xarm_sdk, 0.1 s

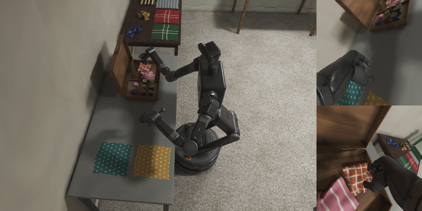R 566 -505 892, 0 0 -100, 61 -79 0, 21, tips 15 22 124, 15 72 125, 6 44 74, -10 41 65, -21 39 59. L 458 252 952, 0 0 -100, -71 71 0, 22, tips 15 -21 125, 15 -72 126, 7 -44 74, -10 -40 66, -21 -39 59. Base. Camera 288 1175 2336, 6 -62 -78, -100 -7 -2
right.set_servo_cartesian([565.8, -505.0, 891.5, 179.7, 0.0, 37.8])
right.set_gripper_position(186)
right.move_thumb(14.7, 21.9, 123.9)
right.move_index(15.4, 71.7, 125.1)
right.move_middle(6.4, 44.1, 73.6)
right.move_ring(-9.9, 40.7, 65.4)
right.move_little(-21.1, 39.0, 59.4)
left.set_servo_cartesian([458.2, 252.3, 952.1, -179.8, 0.2, -134.9])
left.set_gripper_position(197)
left.move_thumb(14.9, -20.7, 124.7)
left.move_index(14.7, -72.3, 125.8)
left.move_middle(6.7, -43.8, 73.9)
left.move_ring(-9.7, -40.1, 66.1)
left.move_little(-21.5, -38.8, 59.1)
base.move(0.0, 0.0, 0.0)

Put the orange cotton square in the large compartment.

right.set_servo_cartesian([569.4, -504.7, 890.3, 180.0, 0.0, 43.3])
right.set_gripper_position(188)
right.move_thumb(15.3, 21.3, 124.1)
right.move_index(15.1, 72.2, 125.3)
right.move_middle(6.3, 44.2, 73.4)
right.move_ring(-9.9, 40.8, 65.6)
right.move_little(-20.8, 39.0, 59.3)
left.set_servo_cartesian([458.2, 252.2, 951.9, -179.8, 0.3, -134.9])
left.set_gripper_position(195)
left.move_thumb(15.0, -20.5, 124.8)
left.move_index(14.6, -72.4, 125.8)
left.move_middle(6.6, -43.7, 73.9)
left.move_ring(-9.7, -40.1, 66.2)
left.move_little(-21.0, -38.9, 58.9)
base.move(0.0, 0.1, 0.0)
